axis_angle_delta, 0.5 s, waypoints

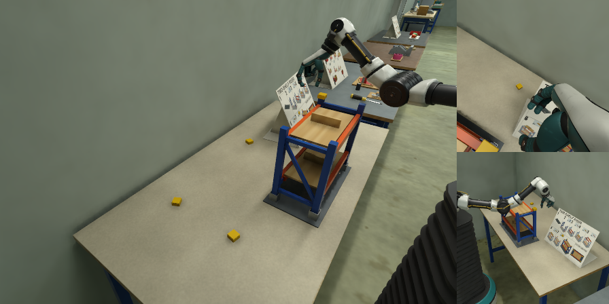R 561 -526 326, -12 27 -96, 97 -17 -17, 45, tips 15 17 124, 24 77 125, 6 77 125, -10 40 66, -22 39 59. Base. Camera 509 574 679, 29 -78 -56, -94 -35 0

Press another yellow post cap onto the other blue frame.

position: 0.3 -0.3 -1.0; rotation: 0.73 -0.68 0.10 0.3; gripper: 4.5; thumb: 0.0 0.0 0.0; index: 0.0 0.0 0.0; middle: 0.0 0.0 0.0; ring: 0.0 0.0 0.0; little: 0.1 0.0 -0.1
base: 0.0 0.0 0.0
